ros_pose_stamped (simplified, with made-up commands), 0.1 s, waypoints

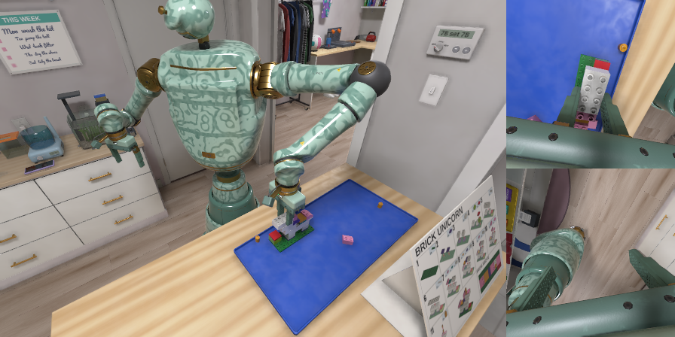R 241 -336 148, -3 0 -100, 0 -100 0, 110. L 331 349 123, 0 1 -100, -60 -80 -1, 30. Base. Camera 826 426 686, -76 -27 -60, -32 95 -3
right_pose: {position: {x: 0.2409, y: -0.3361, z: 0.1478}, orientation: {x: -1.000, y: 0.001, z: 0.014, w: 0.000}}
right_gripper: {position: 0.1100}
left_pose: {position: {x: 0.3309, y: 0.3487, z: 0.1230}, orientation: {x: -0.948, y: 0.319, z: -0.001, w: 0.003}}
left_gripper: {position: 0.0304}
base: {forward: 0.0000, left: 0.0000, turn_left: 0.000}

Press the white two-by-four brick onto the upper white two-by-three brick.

right_pose: {position: {x: 0.2415, y: -0.3349, z: 0.1470}, orientation: {x: -1.000, y: 0.001, z: 0.015, w: 0.000}}
left_pose: {position: {x: 0.3314, y: 0.3489, z: 0.1198}, orientation: {x: -0.947, y: 0.322, z: 0.001, w: 0.006}}
left_gripper: {position: 0.0000}
base: {forward: 0.0002, left: 0.0001, turn_left: 0.000}
